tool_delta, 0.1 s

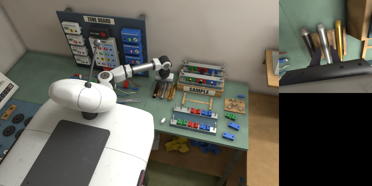R 74 1143 997, 0 100 0, 96 0 -27, 30. Base. Camera 2034, -6 76 64, 100 8 0

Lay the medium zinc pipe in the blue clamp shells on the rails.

R499500515500500500500
